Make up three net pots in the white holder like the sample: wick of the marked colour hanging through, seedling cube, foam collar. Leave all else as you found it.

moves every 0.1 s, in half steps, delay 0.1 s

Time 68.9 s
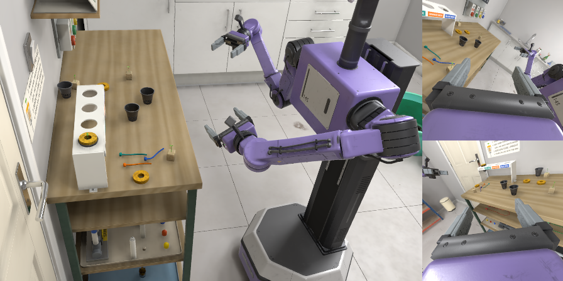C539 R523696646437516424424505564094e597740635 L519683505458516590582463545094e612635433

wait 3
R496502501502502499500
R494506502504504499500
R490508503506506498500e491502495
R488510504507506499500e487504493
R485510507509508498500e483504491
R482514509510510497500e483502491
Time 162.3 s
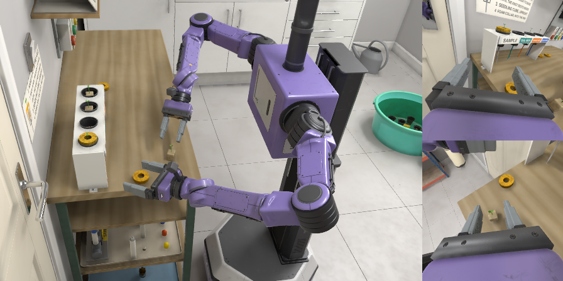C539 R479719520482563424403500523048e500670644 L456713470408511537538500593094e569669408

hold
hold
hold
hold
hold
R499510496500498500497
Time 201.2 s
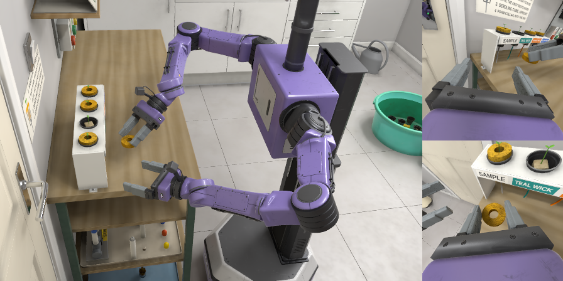C539 R444708508440557444432500573051e489670620 L456713470408511537538500593094e569669408

R446404579500528500500
R452412571500524500500
R462430556500520500500
R473450540500514500500
R485474522
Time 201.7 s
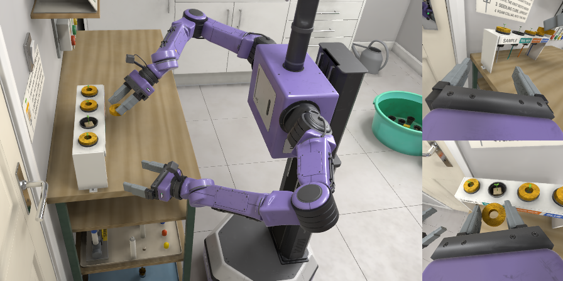C539 R434689523431557456446500584051e492660628 L456713470408511537538500593094e569669408

R493488511500504500500
hold
hold
R500500500
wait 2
R489500493
R477500487
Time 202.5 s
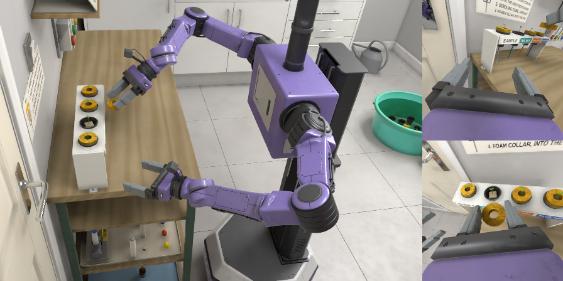C539 R432687525430557458449500586051e493658629 L456713470408511537538500593094e569669408

R456498474
R439496465
R424494456
R420496454
R430508461
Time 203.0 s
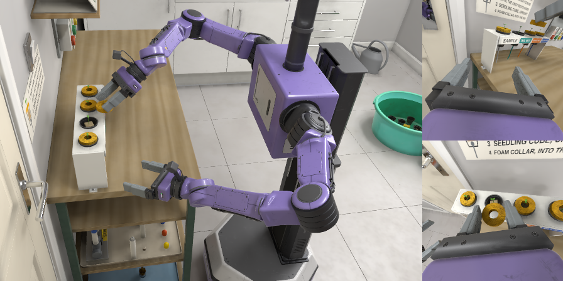C539 R423686519430557458449500586051e490659621 L456713470408511537538500593094e569669408

R448520470
R469532484
R487538493
R496536498
R500534500
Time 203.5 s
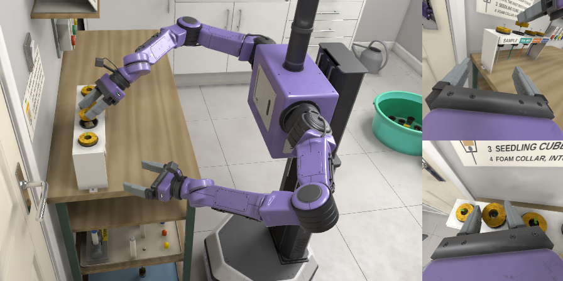C539 R412691513430557458449500586051e488661612 L456713470408511537538500593094e569669408

R500526500
R500518500
R500514500
R501510502
R501510502
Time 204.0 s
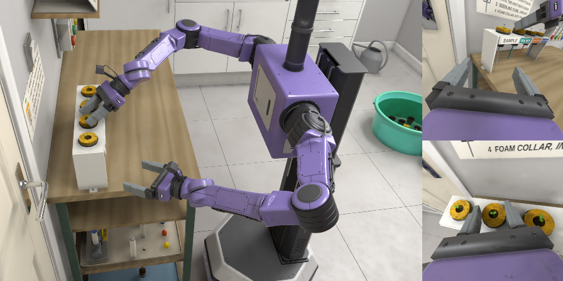C539 R412696513430557458449500586051e487664612 L456713470408511537538500593094e569669408

hold
hold
R500500500
hold
hold
R500500500500500500508
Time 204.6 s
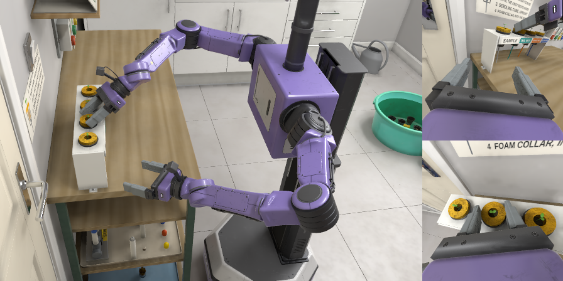C539 R412697513430557458449500586051e487665612 L456713470408511537538500593094e569669408

hold
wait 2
R500494500
R500488500
R500480500
R500478500
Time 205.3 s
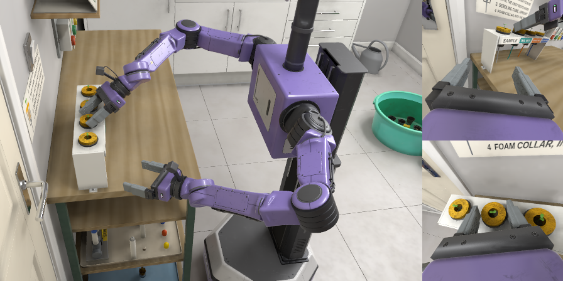C539 R412697513430557458449500586059e487664612 L456713470408511537538500593094e569669408

R500482500
hold
hold
hold
R500500500500500500479
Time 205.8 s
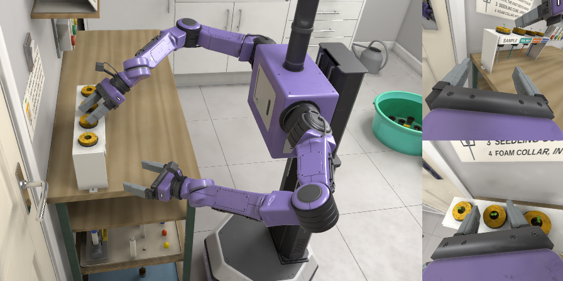C539 R412693513430557458449500586059e487663612 L456713470408511537538500593094e569669408

hold
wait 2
R500502500
R500506500
R500512500
R500516500
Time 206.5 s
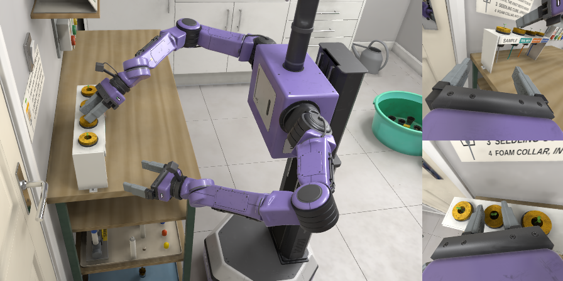C539 R412694513430557458449500586038e487663612 L456713470408511537538500593094e569669408

R501516502
hold
hold
hold
R500494500
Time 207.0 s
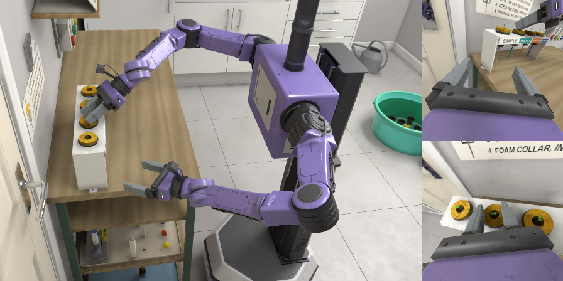C539 R412695513429557457449500586038e487664612 L456712470408511537538500593094e569669408

R504482502
R524470511498500501500e506492523
R553468524497500505500
R585482539495500509500
R606498549494500512540
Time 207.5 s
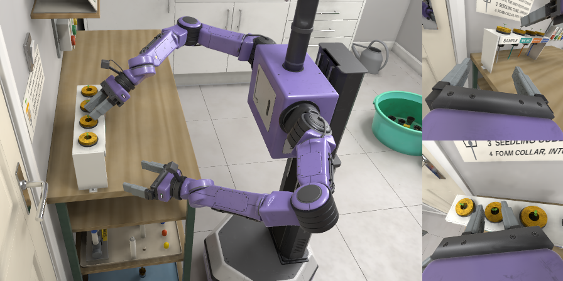C539 R416692515429556457449500586038e488662615 L456713470408511537538500593094e569669408

R612512551494500512540
R604514547495500509540
R583512536495500507519
R558508525497500505500
R534506514
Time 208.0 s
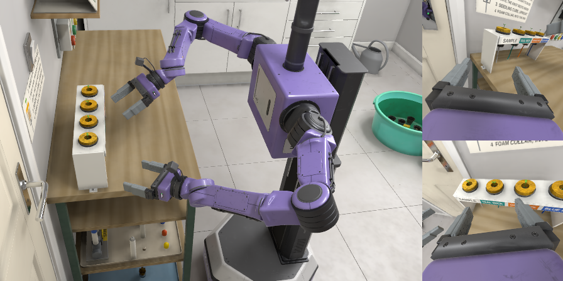C539 R437692525425548455449500586094e494663632 L456713470408511537538500593094e569669408

hold
hold
hold
hold
hold
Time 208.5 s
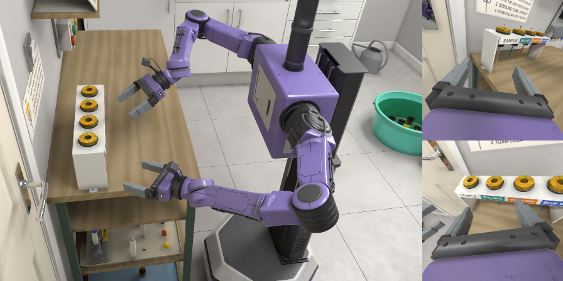C539 R441693527424547455449500586094e495663635 L456713470408511537538500593094e569669408

hold
hold
hold
hold
hold
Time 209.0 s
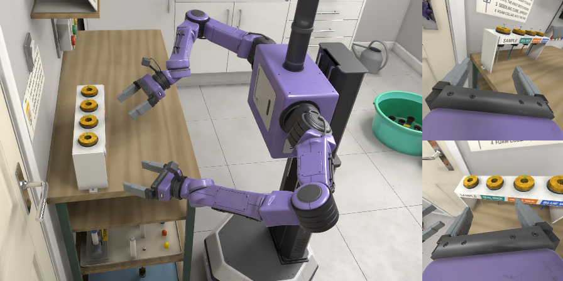C539 R441693527424547455449500586094e495663635 L456713470408511537538500593094e569669408

done
